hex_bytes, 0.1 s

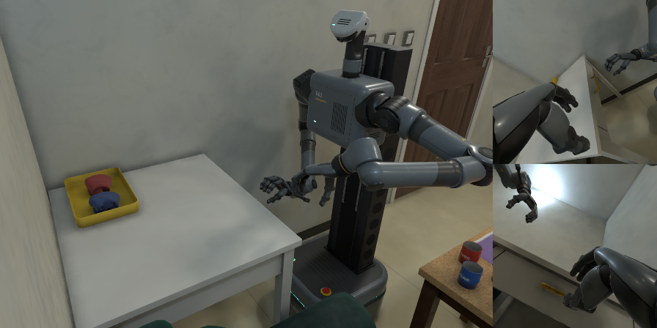R 95 773 1232, -68 18 -71, -17 -98 -9, 35, tips 17 21 124, 26 72 125, 6 73 125, -15 73 121. L 197 569 909, -23 97 -2, 74 16 -65, 62, tips 17 -7 124, 27 -86 124, 6 -86 124, -16 -86 121. Base. Camera 1477, 0 46 89, 100 0 0

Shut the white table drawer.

done
